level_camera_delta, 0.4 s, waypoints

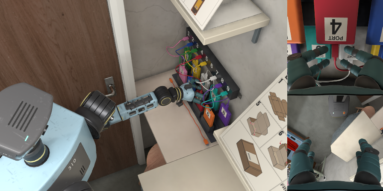R -128 676 122, 0 100 0, 49 0 87, 112, tips 19 -66 131, 19 66 131, -19 66 131, -19 -66 131. L 223 1065 818, 91 26 31, -33 1 94, 33, tips 19 27 118, 19 -22 116, -19 -21 117, -19 21 116. Base. Camera 1240, -5 80 60, 100 6 0

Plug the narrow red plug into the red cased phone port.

R500500500500500500500 L486498494500500499527t500511502i500484504m500483504r500522503 B500500500
